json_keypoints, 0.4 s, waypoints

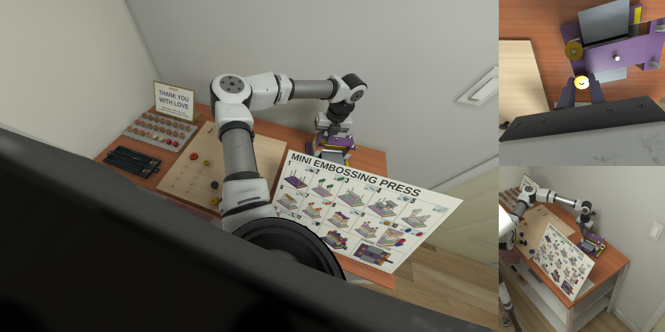R 778 -73 133, 1 0 -100, 25 -97 0, 24. Base. Head 22 56. Camera 236 27 641, 52 21 -83, 37 -93 0
{"arm": {"points": [777.0, -73.4, 252.5, 772.5, -52.0, 132.5, 783.6, -94.8, 132.6]}, "base": [0.0, 0.0, 0.000], "head": [0.383, 0.978]}

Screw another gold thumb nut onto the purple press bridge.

{"arm": {"points": [776.6, -74.0, 252.5, 781.8, -58.1, 132.6, 774.1, -88.9, 132.4]}, "base": [0.0, 0.1, 0.000]}
